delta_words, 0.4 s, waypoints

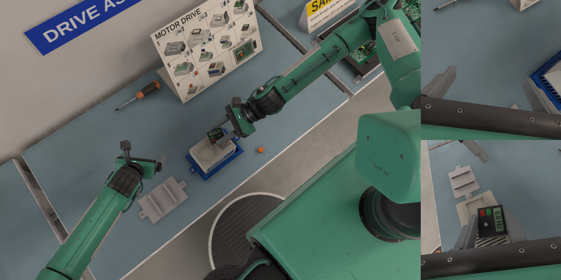R 29 920 355, -74 60 -30, -37 1 93, 43. L -210 948 289, 9 77 64, 99 -1 -13, 110. Base. Camera 1064, 1 94 34, 100 -1 0

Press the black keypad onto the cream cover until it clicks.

R left 31 down 11 near 39 ccw 14 tipright 1 close 13 L right 0 B500500500
